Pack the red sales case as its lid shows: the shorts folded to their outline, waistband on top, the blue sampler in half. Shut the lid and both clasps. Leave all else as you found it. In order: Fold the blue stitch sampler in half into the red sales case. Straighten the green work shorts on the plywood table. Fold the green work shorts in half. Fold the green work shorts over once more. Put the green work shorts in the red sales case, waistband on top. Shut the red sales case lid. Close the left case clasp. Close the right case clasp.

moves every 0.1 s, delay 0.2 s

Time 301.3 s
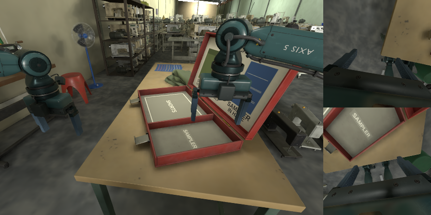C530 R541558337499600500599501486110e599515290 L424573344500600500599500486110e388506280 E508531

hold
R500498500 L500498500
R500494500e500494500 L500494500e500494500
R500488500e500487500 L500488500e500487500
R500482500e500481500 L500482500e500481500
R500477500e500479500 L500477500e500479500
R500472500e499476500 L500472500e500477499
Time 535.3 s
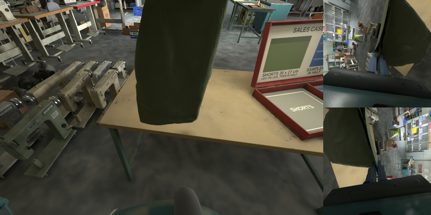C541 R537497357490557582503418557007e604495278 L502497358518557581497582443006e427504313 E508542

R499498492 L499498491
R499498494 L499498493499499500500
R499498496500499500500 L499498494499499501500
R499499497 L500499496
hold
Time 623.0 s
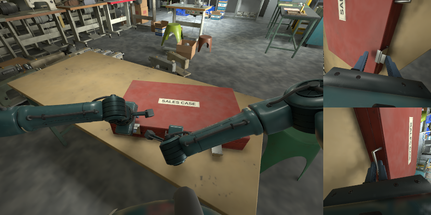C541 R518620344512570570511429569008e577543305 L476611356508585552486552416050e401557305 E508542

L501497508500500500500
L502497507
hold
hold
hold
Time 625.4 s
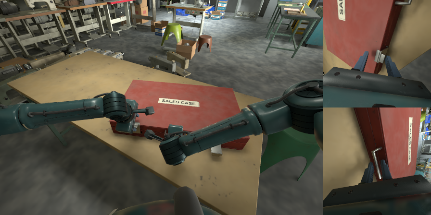C541 R518620344512570571512428569022e576543305 L476610357508586550486550415049e401557305 E508542

R498497495 L498498498499500500500
R498496495 L498497497
R498494494 L498495495498500500500
R497492493 L498495494
R497491492499500500500 L499494494497500501500
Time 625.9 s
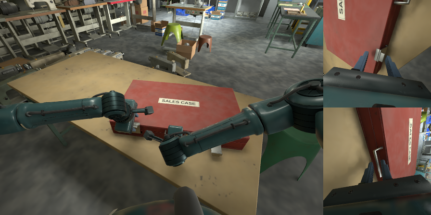C541 R517619342511570570511429570022e576543305 L476610356508587549486550414049e400556305 E508542

R498491491 L499493495497500501500
R499492491 L500493496497500500500
R500493492 L500493496497500500500
R502495494 L502493497496500501500
R504497496500500500506 L503494498495500501500
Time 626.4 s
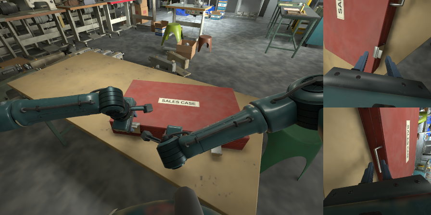C541 R516614338511571569511430570022e577541305 L475606353507589545486545412049e400554305 E508542

R508499495 L505495500494500501500
R512501493500500500510 L508495501493500501500
R517502491 L512495503492500501500
R521502490500500500504e515494496 L515494505492500501500
R523502488e519493495 L517495507492500502500
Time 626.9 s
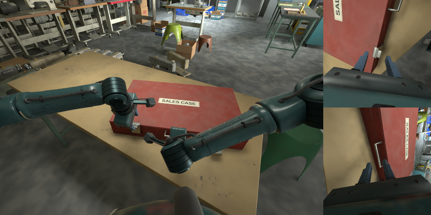C541 R519613335511571570511430570032e580540305 L477603352506593536485536408049e403553308 E508542

R524502487499500500504 L518495508492500502500
R525503487 L520496509492500501500
R525503488500500500504 L520497508492499501500
R523504489 L520497508492500502500
R521504490 L521497508492500501500
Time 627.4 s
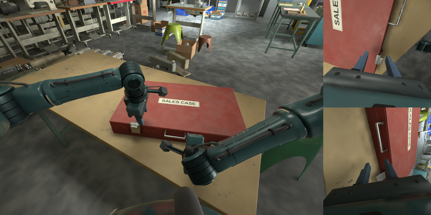C541 R531614328511572569511430571040e590538301 L487601356504598521484521404049e415551315 E508542

R518504492 L521499507494500501500
R516504494501500499503e517506491 L520501507496500501500
R515505496502500499500e518513489 L520502507497500501500
R515506497502500500500e521516486 L520503507498500500500
R515506498502500500500e520516485 L521504506498500500500
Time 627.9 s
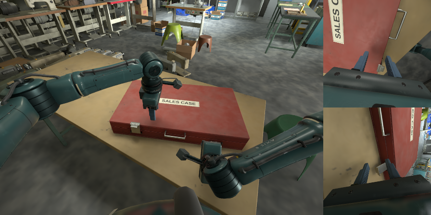C541 R542616324511571570511430570047e600539296 L498600359501600508484508402049e431551321 E508542

R515506499503500499500e520517484 L522505506
R515507501503500499500e518517483 L523506506499500500500
R515509502502500499503e517515483 L524508506498500500500
R514509504502500500500e513510486 L524509506
R513509504503500500500e511510487 L523509505499500500500
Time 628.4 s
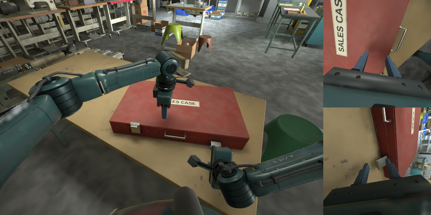C541 R550619323511568573510426567047e611548288 L509602363501600504484504401049e444551322 E508542

R510508504e509508489 L520508505499500500500
R509506503502500499500 L517507504499500500500
R507505503 L514507503499500500500
R505505503501500500500e504504495 L511506502
R503503502e504504495 L507503502
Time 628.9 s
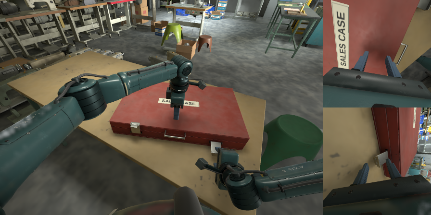C541 R556624325512565575510424564050e616552282 L521607365500600501484501401049e459551321 E508542

R502502501e502503497 L504502502
L502500501500500500500
L501500500
hold
hold
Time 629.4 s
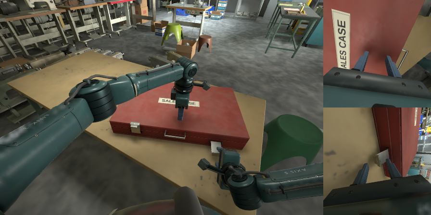C541 R558625326512564576510423563050e617554280 L524608366500600500484500401049e465551320 E508542

L500501500
L500507500
L500513500
L500516500
L500515500
L500513500
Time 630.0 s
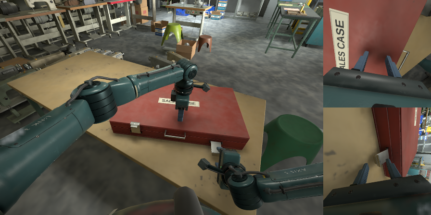C541 R558625326512564576510423563050e617553280 L525611366500600500484500401049e465553320 E508542

hold
L500511500
hold
L500510500
hold
